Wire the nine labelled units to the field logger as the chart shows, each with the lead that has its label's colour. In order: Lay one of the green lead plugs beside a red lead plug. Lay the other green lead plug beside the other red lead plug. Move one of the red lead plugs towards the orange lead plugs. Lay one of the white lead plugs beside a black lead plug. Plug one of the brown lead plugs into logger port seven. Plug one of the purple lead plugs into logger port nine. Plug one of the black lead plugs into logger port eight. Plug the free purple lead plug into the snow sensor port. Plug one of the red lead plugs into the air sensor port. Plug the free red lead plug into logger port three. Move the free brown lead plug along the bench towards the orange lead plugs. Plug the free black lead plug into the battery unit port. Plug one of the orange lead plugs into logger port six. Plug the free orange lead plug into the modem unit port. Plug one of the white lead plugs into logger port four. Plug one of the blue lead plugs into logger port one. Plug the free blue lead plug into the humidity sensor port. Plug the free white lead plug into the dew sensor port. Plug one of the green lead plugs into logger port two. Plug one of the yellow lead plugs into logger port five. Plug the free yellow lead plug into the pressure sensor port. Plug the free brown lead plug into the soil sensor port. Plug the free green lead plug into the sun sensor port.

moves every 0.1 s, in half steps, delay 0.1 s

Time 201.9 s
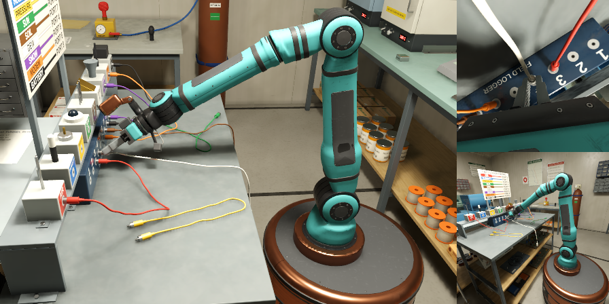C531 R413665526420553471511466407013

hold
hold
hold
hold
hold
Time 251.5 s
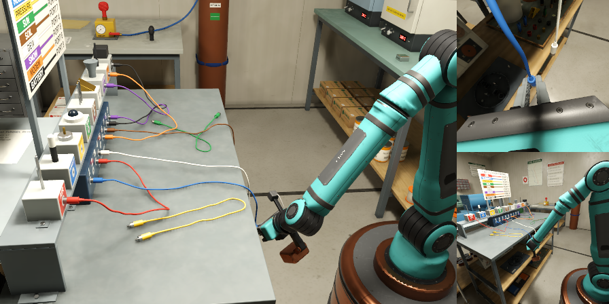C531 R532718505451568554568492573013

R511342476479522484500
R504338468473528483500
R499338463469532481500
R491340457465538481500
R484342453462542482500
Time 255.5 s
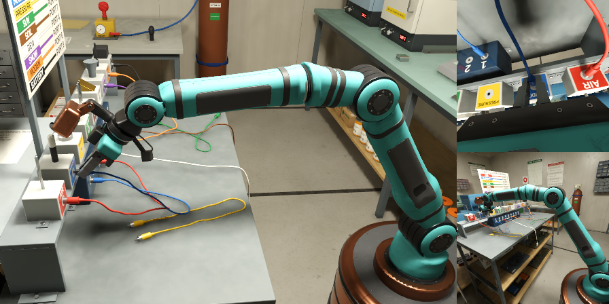C531 R420638456434575493512500401013

R476498498
hold
hold
hold
R491500500
R497500501
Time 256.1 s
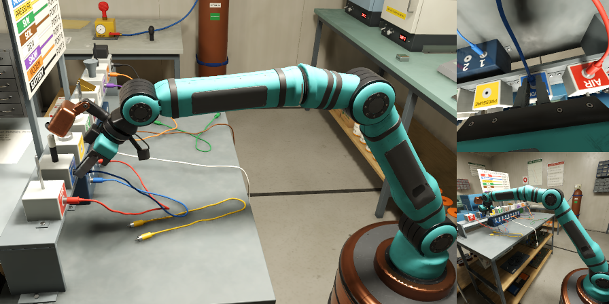C531 R419638456436576493512500401013

R502500501
R505500503
hold
hold
hold
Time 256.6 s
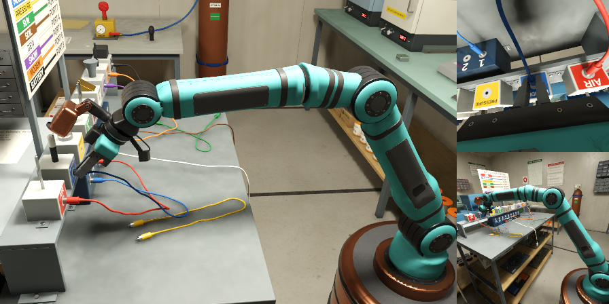C531 R419638456434575492512500401013

hold
R504500502501500498518
hold
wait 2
R504494502
R519484503
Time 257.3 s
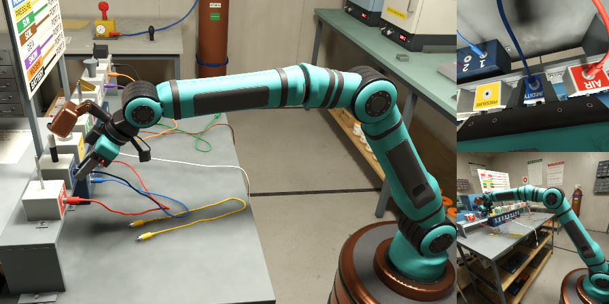C531 R419638456434575493512501401031

R541470508500502500500
R581452523500510496500
R611444542499520488507
R633452565499534481500
R642468583498544474500
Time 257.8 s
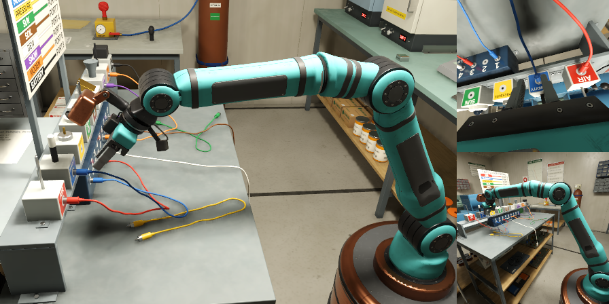C531 R432631461437577497505500400038

R643486597496554469500
R644494605494558465500
R642500608491562461500
R642504608487564461500
R642508608482564461500
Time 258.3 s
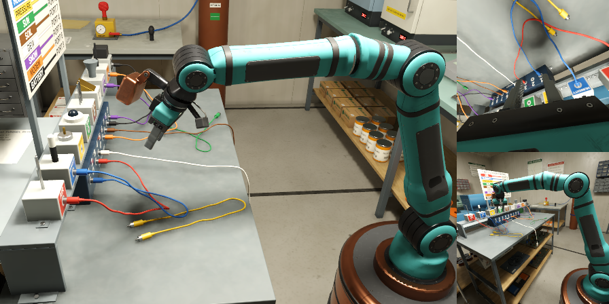C531 R462629481458590514466499406038

R642512608480566462500
R642516608474566463500
R641520605472566464500
R639524604467568469500
R638530602463568471500
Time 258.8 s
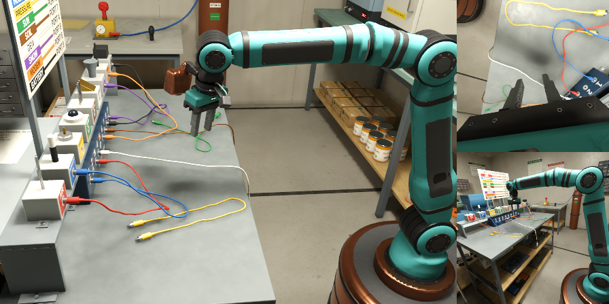C531 R488632502487598511430499429038

R635540600460570474500
R632550596455570478500
R624564590452572483500
R618578584451574490500
R603596574451574494500
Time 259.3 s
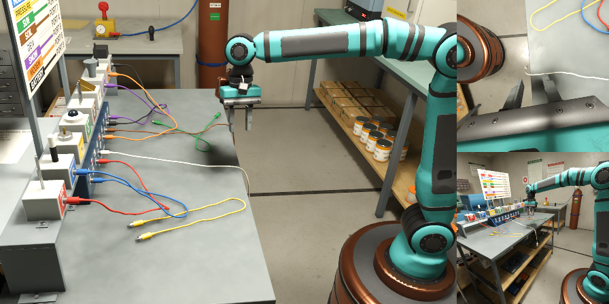C531 R518643524503598479402498478038

R588612563453574499500
R567632548456570506500
R549644535460566510500
R532656522466562513500
R520660513470556513500
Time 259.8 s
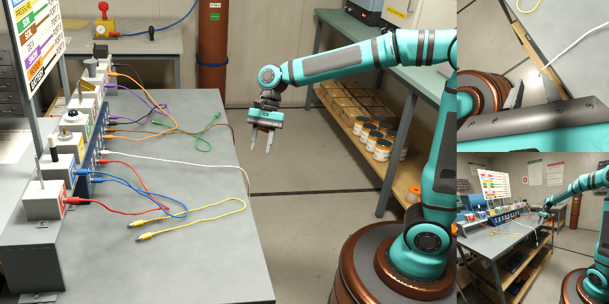C531 R534669536482585450405498531038

R511664506476550515500
R504662502480544516500
R498656499483536516500
R498644499486530513500
R499624497490522510500
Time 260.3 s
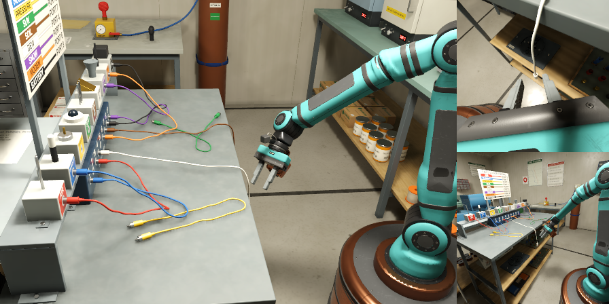C531 R535704537456571445421497561038

R500602496493516510500
R500574496494510506500
R501550498495506504500
R500526500
hold
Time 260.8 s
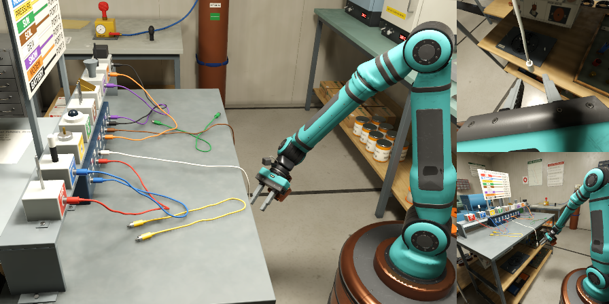C531 R535723537447565446427497569038

hold
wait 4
R502496496
hold
hold
R501498498
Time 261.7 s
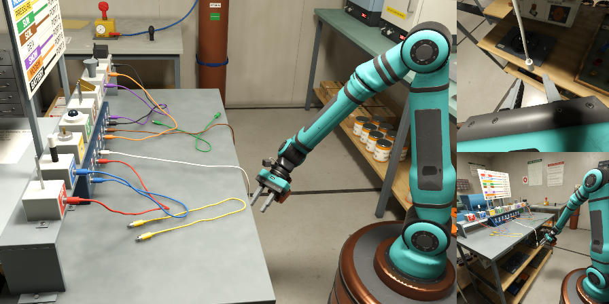C531 R535723537447565446427497569038

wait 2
R492498489
R482498479497498501500
R471500469496498500500
R471500466495498502500
R475498471
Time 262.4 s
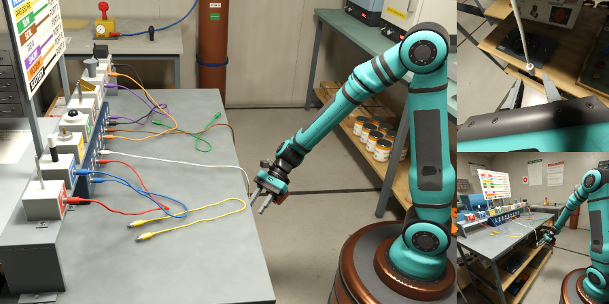C531 R532724534447565445427498568038

R481496476497500501462
hold
hold
hold
R501494498
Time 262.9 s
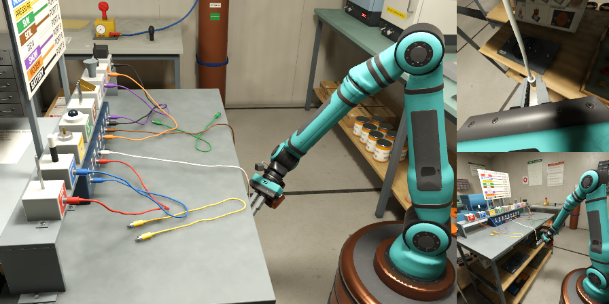C531 R528724530447564444427499568013

R504476500503500499500
R506452501504498497500
R511410506508494493500
R512376511512488491500
R510352519519480485500
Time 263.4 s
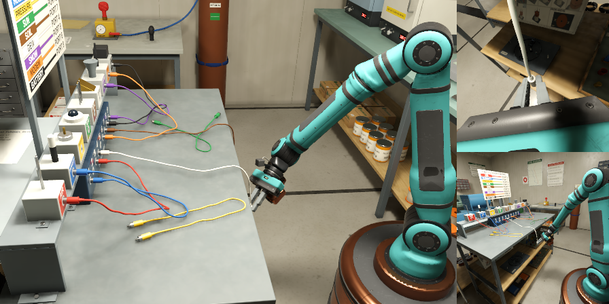C531 R529717530448565444426499567013

R505340525523472483500
R496338532527464478500
R490340535532458479500
R482342542536454479500
R474344545540450481500
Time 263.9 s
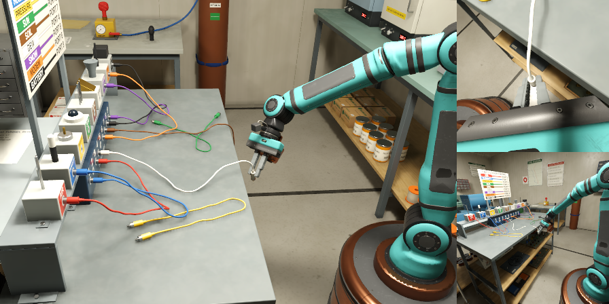C531 R529685536469580449414499551013

R462346550546444482500
R452348551549440485500
R439354554553438490500
R426358553556436494500
R412366555557434499500
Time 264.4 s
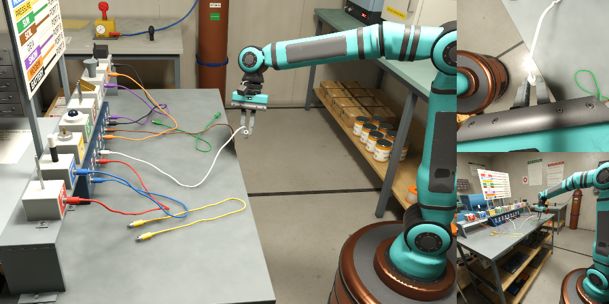C531 R521653546495596472401499513013

R398376554559430504500
R385390554557426512500
R372404552554424518500
R361424548550420525500
R351446545546418529500
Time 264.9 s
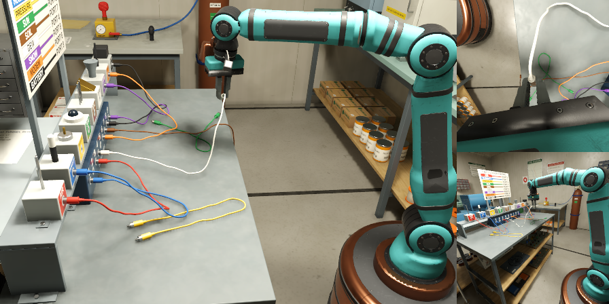C531 R499627558495599512407500462013

R345470539539414532500
R339494534534414534500
R335516525525414534500
R333536519519414533500
R334550513512418529500
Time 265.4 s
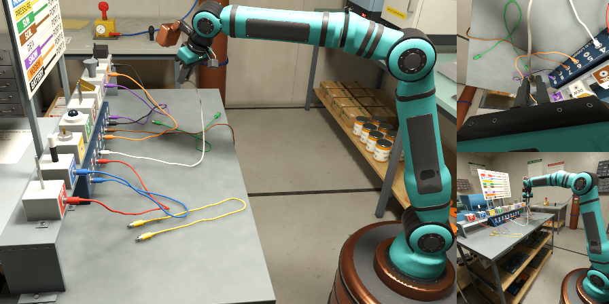C531 R467621566461588526446500416013

R337558508508422527500
R339562500504430522500
R342560494499438518500
R354550489499454511500
R371538487499468506500
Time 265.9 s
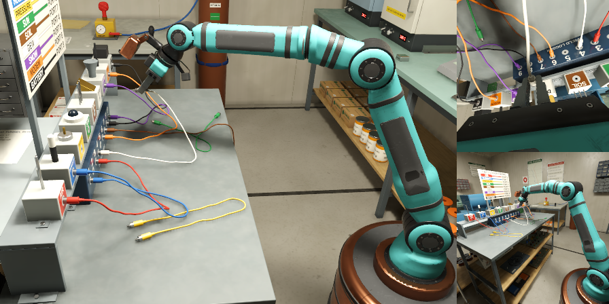C531 R436631568439579505493501400013

R402522488500482504500
R432510491
R465502493
hold
R497498496
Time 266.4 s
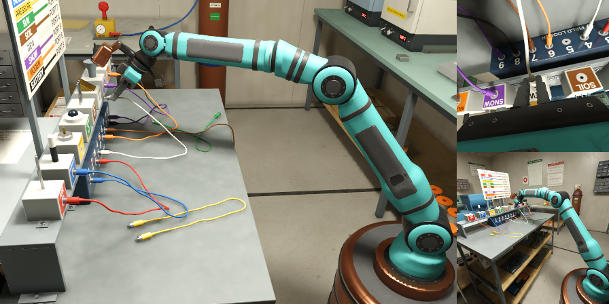C531 R413637566436577493512500401013

hold
hold
hold
R503496499
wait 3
R503496499499498502500
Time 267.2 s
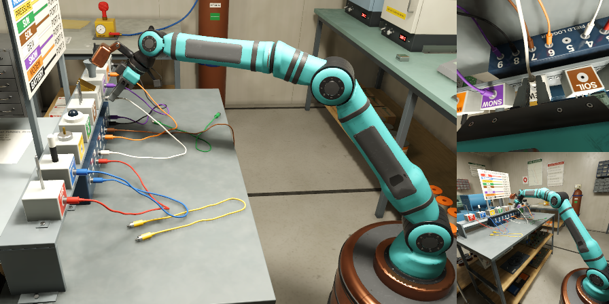C531 R411638566436577493512500401013

R502496501
R496496500
R490496497
R484496496
R484498496
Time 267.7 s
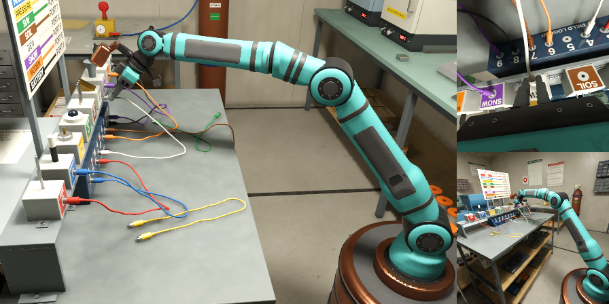C531 R410637566436576492513500401013

R484496496
R484496496
R480496496
R475498496
R478498495500500504500
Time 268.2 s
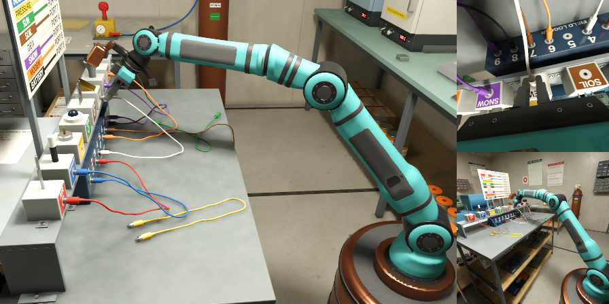C531 R407637566437577492513500401013

hold
hold
R492498498
R498498499
R503496499
R507496499
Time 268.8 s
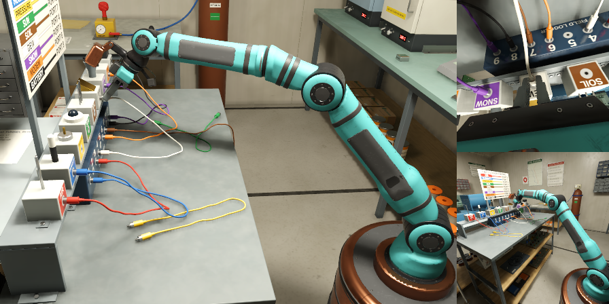C531 R407637566437577492513500401013

hold
hold
hold
hold
R504496497500500500518
hold
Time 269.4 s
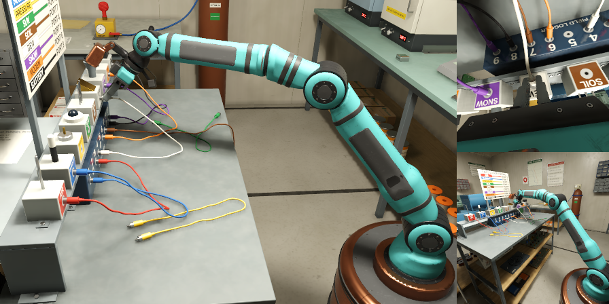C531 R407637565435576492513500401013

hold
hold
R505494498500500500493
R521482500
R545464501
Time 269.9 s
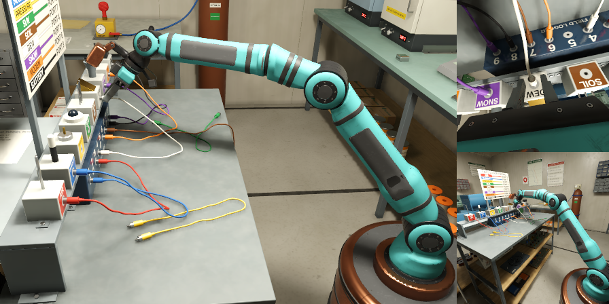C531 R407637565436576492512500401024

R584444504501502498500
R620434501502504496500
R648460491500510491500
R663498483500514487500
R665544475501518482500
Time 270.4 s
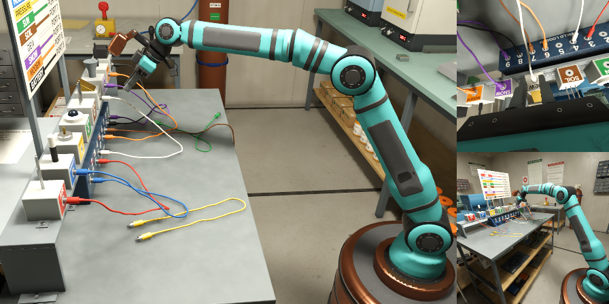C531 R425628566436577493510500401024

R665566473501520480500
R660580468501522478500
R658584469500522479500
R653590469500520479500
R648594470499518481500
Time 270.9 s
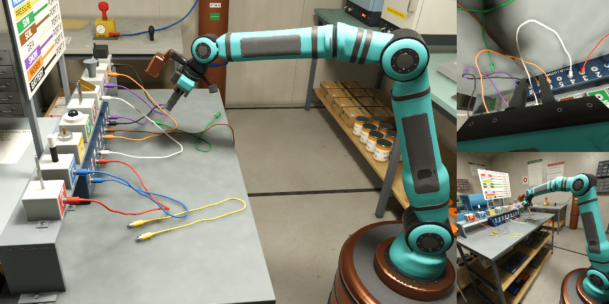C531 R462643560448585503494500400024

R628596473499516481500
R602594480499514486500
R567580486499510490500
R538562493
R516534495
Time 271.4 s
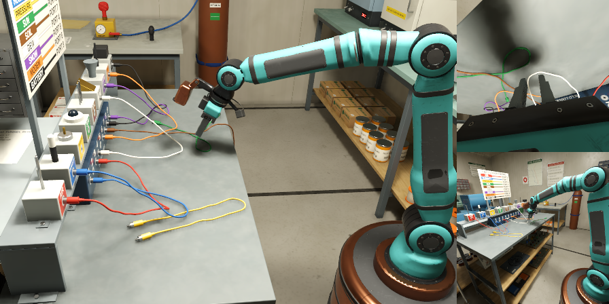C531 R484662556457590507484500401024

R505514498
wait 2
R503496499
hold
R503506499
R501520498501500498500
R501538498
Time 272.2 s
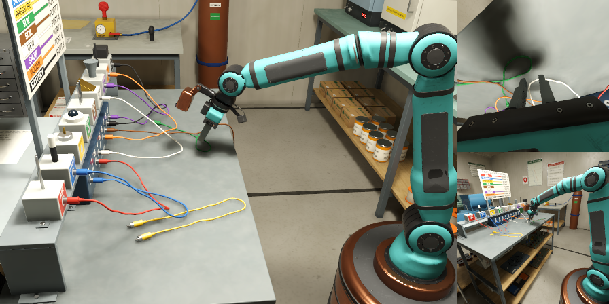C531 R486667556458590507483500401024

R501550498
R501550498
R501540498
R501524498
R503510499
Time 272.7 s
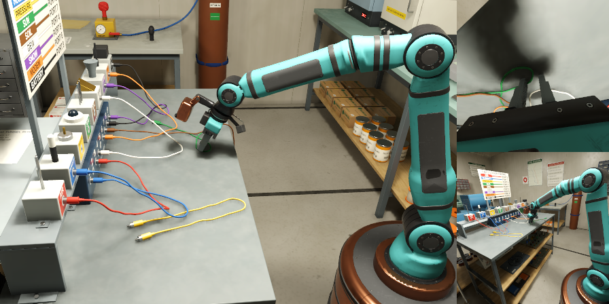C531 R486675556459591507483500401024

hold
hold
hold
R501496498500500500476
hold
hold
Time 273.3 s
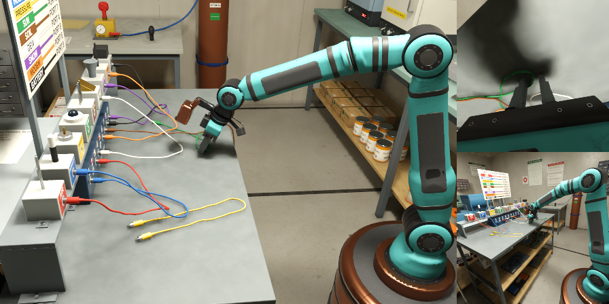C531 R486678556459591507483500401018

hold
R502494492
R504490480
R507484458
R509482432
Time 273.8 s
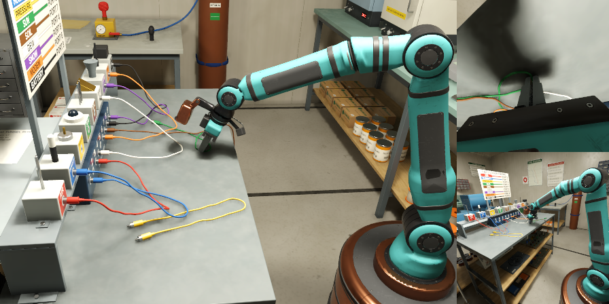C531 R486677555459591507483500401003

R509482412
R510486401
R510488397
R511490395
R512494393
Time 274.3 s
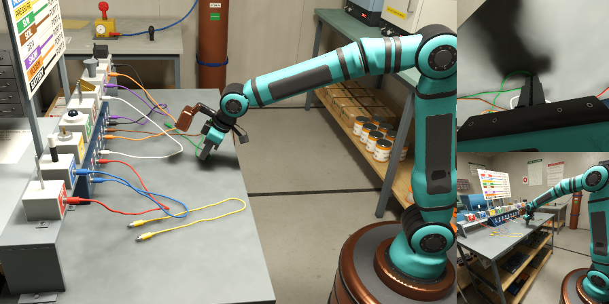C531 R488674536459591508483501401003

R512498393
R514500394
R513500396
R511502399
R510506405
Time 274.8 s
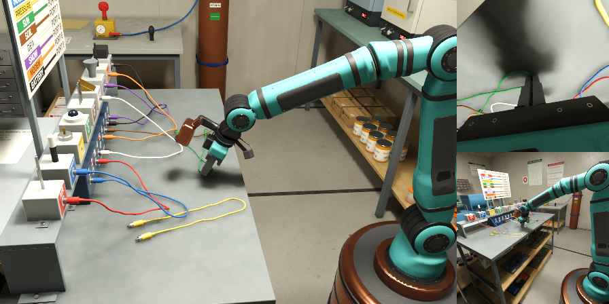C531 R490674514459591508483501401003

R511510417
R509510432
R507510449
R504508463
R503506477
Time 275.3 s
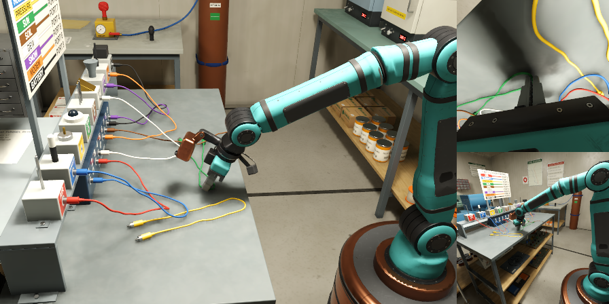C531 R492677498459591508483501401003

hold
hold
R502498501
hold
hold
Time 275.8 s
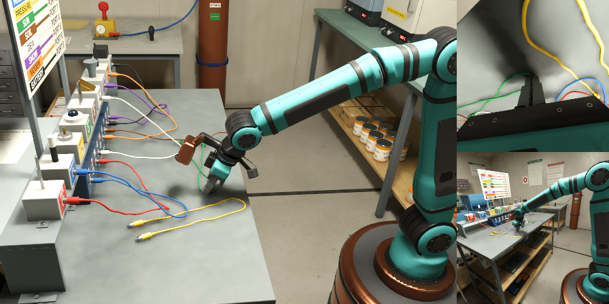C531 R492678496459591507483500401003

hold
hold
R502498501
hold
hold
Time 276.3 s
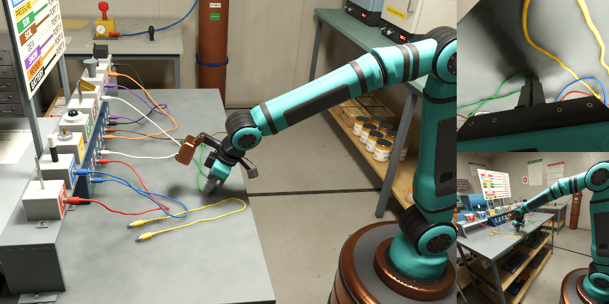C531 R492678496459591507483500401003

hold
R500498500500500500521
hold
hold
R502498501
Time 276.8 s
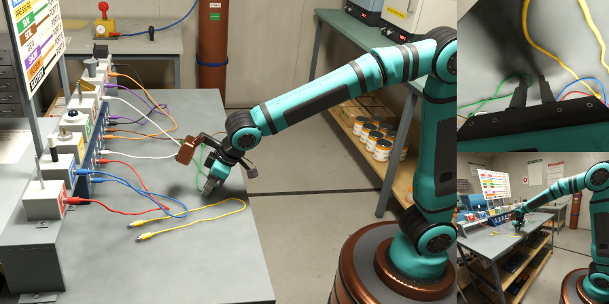C531 R492678496459591507483500401024

R502494501
R502472501
R502448501
R502434501
R503438499
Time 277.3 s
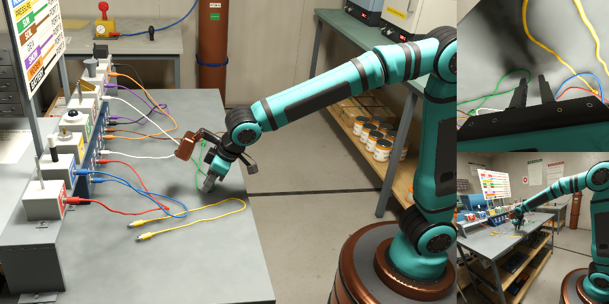C531 R492673496459591507483500401024

R500460500
hold
R502494501
hold
hold
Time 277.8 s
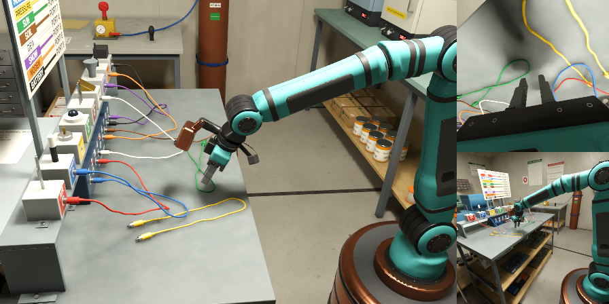C531 R492667496459591507483500401024

hold
hold
hold
hold
hold
